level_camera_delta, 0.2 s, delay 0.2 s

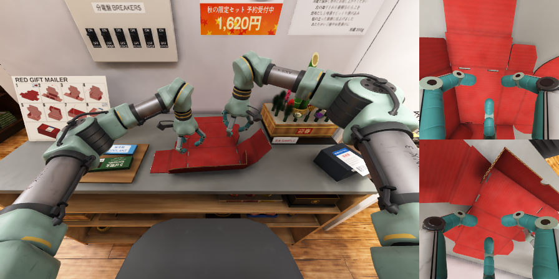R 93 373 465, -8 100 -1, -99 -8 -8, 45, tips 0 -31 133, 27 15 133, -27 15 133. L -90 440 444, 2 100 -1, -62 2 78, 49, tips 0 31 133, 29 -16 134, -29 -17 134. Base. Head 0 42. Camera 497, 0 67 74, 100 0 0

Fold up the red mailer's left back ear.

R458588516500500491501t500500500i500500500m500500500 L439510553495399492497t500500499i499500499m501500500 B500500500
